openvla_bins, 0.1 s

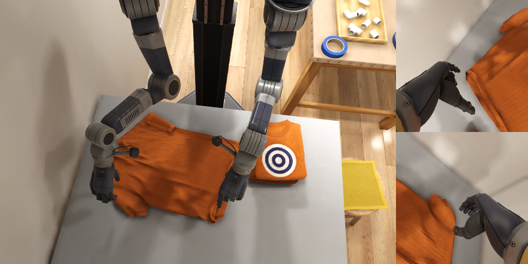R -288 193 1017, 1 38 92, -14 92 -38, 45, tips 15 17 124, 21 77 125, 4 77 125, -12 78 122, -27 80 109. L 98 199 998, 2 39 92, 45 -82 34, 72, tips 15 12 123, 15 -106 123, 6 -44 75, -10 -40 67, -21 -39 60. Base. Camera 1890, -1 -39 -92

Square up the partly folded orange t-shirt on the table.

128 131 127 129 128 126 121 128 128 128 128 128 128 128 128 128 128 128 128 128 128 128 127 131 126 129 129 130 190 128 128 128 128 128 128 128 128 128 128 128 128 128 128 128 128 128 128
